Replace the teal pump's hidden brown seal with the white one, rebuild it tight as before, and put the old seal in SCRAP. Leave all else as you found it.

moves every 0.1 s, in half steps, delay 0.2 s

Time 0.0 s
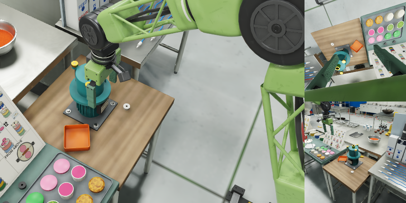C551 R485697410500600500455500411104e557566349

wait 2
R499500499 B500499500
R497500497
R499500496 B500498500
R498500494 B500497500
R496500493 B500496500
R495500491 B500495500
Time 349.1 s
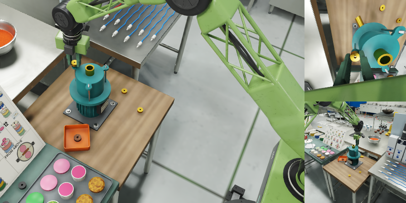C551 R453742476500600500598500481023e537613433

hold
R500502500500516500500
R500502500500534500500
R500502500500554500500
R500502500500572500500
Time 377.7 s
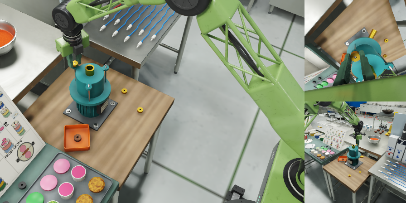C551 R453742476500600500575500566024e537613433

hold
R500500500500502500500
R500500500500528500500
R500500500500560500500
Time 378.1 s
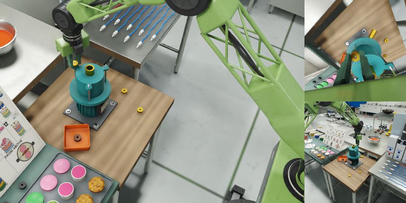C551 R453742476500600500576500565023e537613433

R500500500500576500500
R500500500500578500500
R500500500500578500500
R500500500500578500500
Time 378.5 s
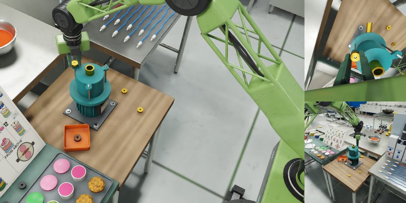C551 R453742476500600500598500519023e537613433

R500500500500578500500
R500500500500580500500
R500498500500580500500
R500498500500578500500
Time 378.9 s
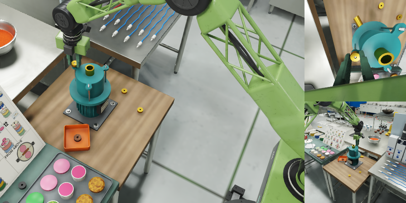C551 R453743476500600500592500460023e537613433

R500498500500578500500
R500498500500578500500
R500498500500578500500
R500498500500580500500
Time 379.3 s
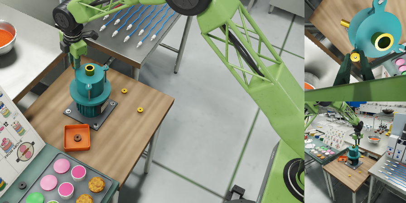C551 R453743476500600500553500415023e537613433

R500498500500580500500
R500498500500578500500
R500498500500578500500
R500498500500580500500
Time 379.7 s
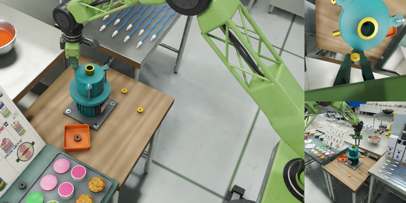C551 R453743476500600500495500400023e538613433

R500498500499580499500
R499498501499578499500
R499498501500578500500
R499498501500578500500
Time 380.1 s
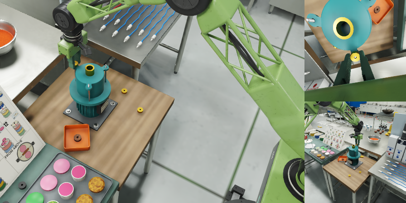C551 R453743476500600500439500421023e537613433

R499498501500580500500
R499498501501580499500
R499498501501578499500
R499498501500578500500
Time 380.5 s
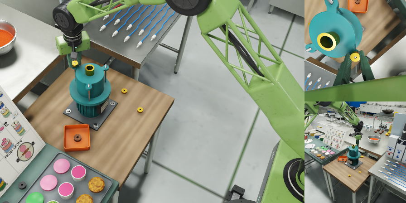C551 R453743476500600500405500470023e537613433

R500498503500578500500
R501498501500580500500
R500498500500580500500
R500498500501578499500
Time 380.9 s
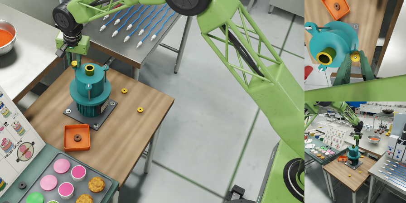C551 R453743476500600500404500529023e537613433

R501498501501578499500
R501498501500578500500
R501498501500580500500
R500498500500580500500
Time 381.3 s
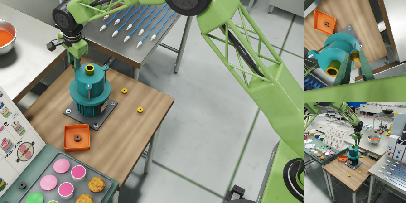C551 R453743476500600500437500578023e537613433

R500498500500578500500
R501498501500578500500
R501498501500564500500
R500498500500532500500
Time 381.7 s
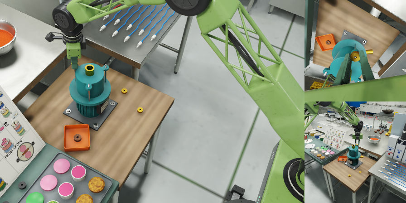C551 R453743476500600500493500600023e537613433

hold
hold
R501498501500500500511
hold
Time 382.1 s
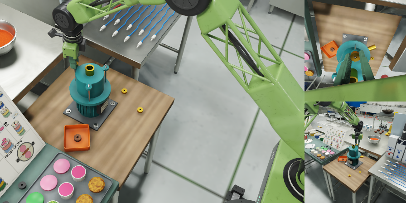C551 R453743476500600500507500600023e537613433

hold
hold
R499500499500498500500
R500500500500486500500
R500502500500470500500
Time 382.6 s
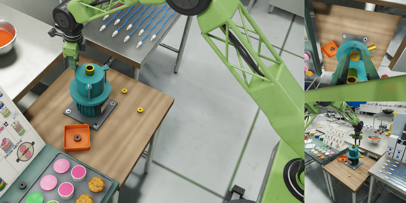C551 R453742476500600500507500600034e537613433

R500502500500450500500
R500500500500432500500
R500500500500422500500
R500500500500420500500
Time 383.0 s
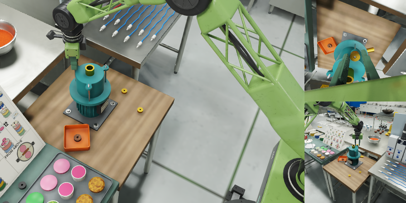C551 R453743476500600500478500597034e537613433

R500500500500420500500
R500500500500420500500
R500500500500420500500
R500500500500420500500
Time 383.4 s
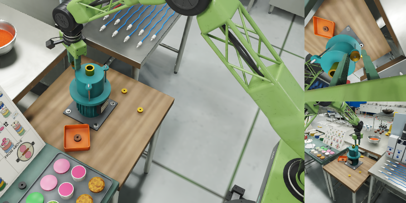C551 R453743476500600500426500567034e537613433

R500500500500420500500
R500500500500422500500
R500500500500422500500
R500500500500420500500
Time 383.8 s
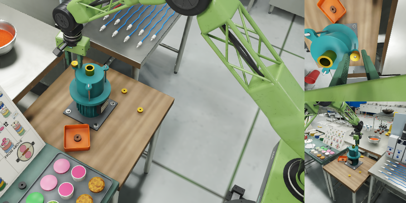C551 R453743476500600500401500512034e537613433

R500500500500420500500
R500500500500420500500
R500500500500420500500
R500500500500420500500
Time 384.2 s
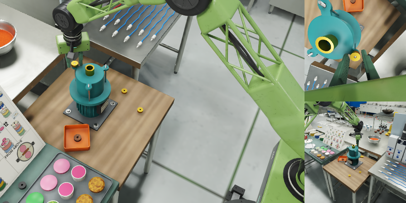C551 R453743476500600500412500453034e537613433

R500500500500420500500
R500500500500422500500
R500500500500422500500
R500500500500420500500
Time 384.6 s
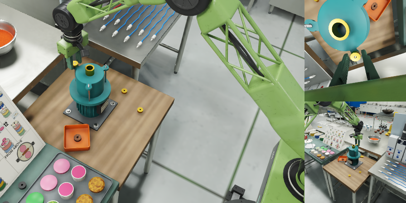C551 R453743476500600500455500411034e537613433

R500500500500420500500
R500500500500420500500
R500500500500420500500
R500500500500420500500
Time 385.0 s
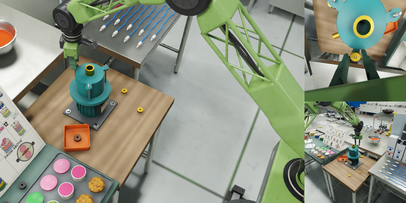C551 R453743476500600500514500401034e537613433

R500500500500420500500
R500500500500420500500
R500500500500422500500
R500500500500422500500
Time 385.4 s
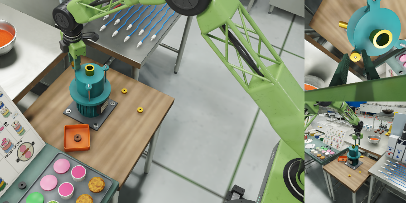C551 R453743476500600500568500427034e537613433

R500500500500420500500
R500500500500420500500
R500500500500420500500
R500500500500420500500
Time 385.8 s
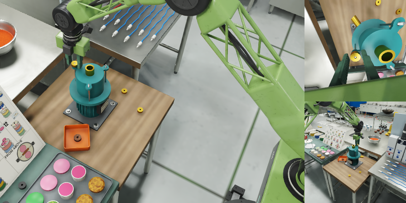C551 R453743476500600500598500479034e537613433

R500500500500420500500
R500500500500420500500
R500500500500424500500
R500500500500448500500
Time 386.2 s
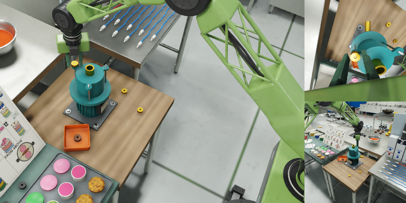C551 R453743476500600500592500539034e537613433

hold
hold
R500500500499500501466
hold
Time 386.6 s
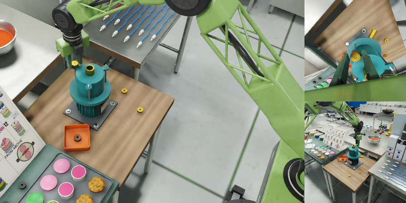C551 R453743476500600500576500565034e537613433

R500500500500500500500
hold
hold
hold
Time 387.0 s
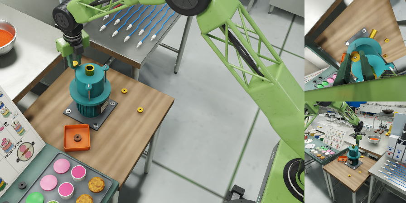C551 R453743476500600500575500566024e537613433

R500498500500502500500
R500498500500528500500
R500498500500562500500
R500498500500578500500
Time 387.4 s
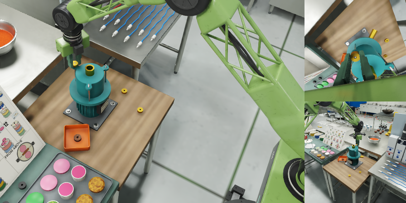C551 R453743476500600500578500563023e537613433

R500498500501582499500
R500498500501582499500
R500498500500580500500
R500498500500580500500
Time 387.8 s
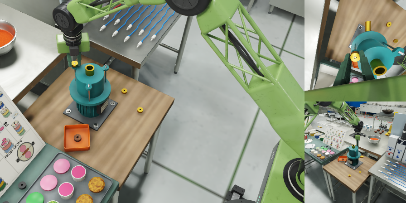C551 R453743476500600500600500509023e537613433

R500498500500582500500
R500498500500582500500
R500498500499582499500
R500498500499582499500
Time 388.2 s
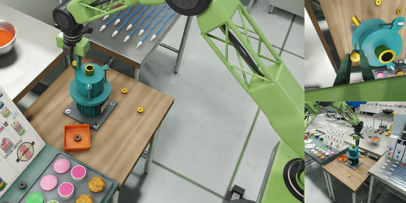C551 R453743476500600500586500450023e537613433

R500498500500582500500
R500498500500582500500
R500498500500582500500
R500498500500582500500
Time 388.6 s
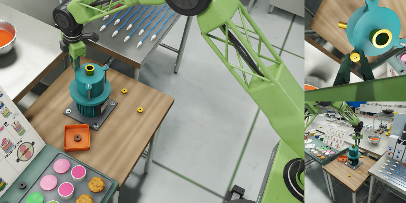C551 R453743476500600500540500409023e537613433

R500498500500580500500
R500498500500580500500
R499498501500582500500
R499498501500582500500
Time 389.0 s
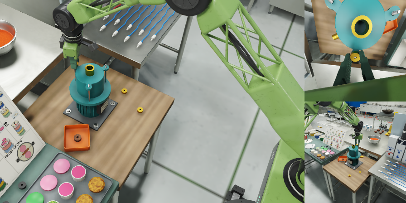C551 R453743476500600500480500402023e537613433

R499498501500582500500
R499498501500582500500
R499498501500582500500
R499498501500582500500
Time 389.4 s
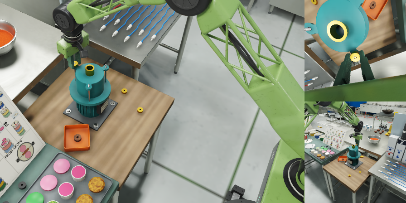C551 R453743476500600500426500433023e537613433

R499498501500582500500
R499498501500580500500
R499498501500580500500
R501498501500582500500
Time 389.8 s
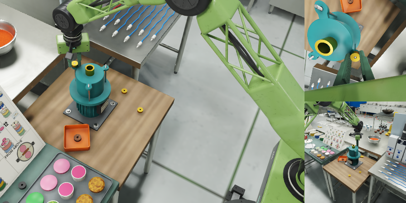C551 R453743476500600500401500489023e537613433

R501498501500582500500
R501498501500572500500
R500498500500542500500
hold
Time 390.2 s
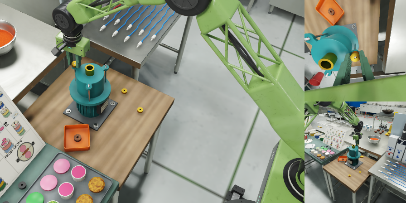C551 R453743476500600500412500547023e537613433

hold
R501498501500502500511
hold
hold
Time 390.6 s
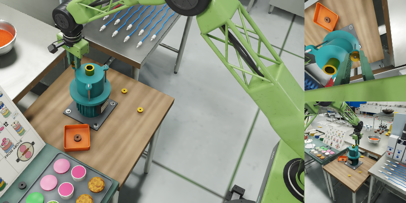C551 R453743476500600500418500557023e537613433

hold
hold
R500486500
R500468500
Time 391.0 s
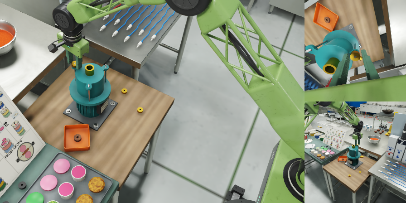C551 R453743476500600500418500558034e537613433

R508448503500488500503
R522436507500474500500
R544438517500466500500
R565448525500464500500
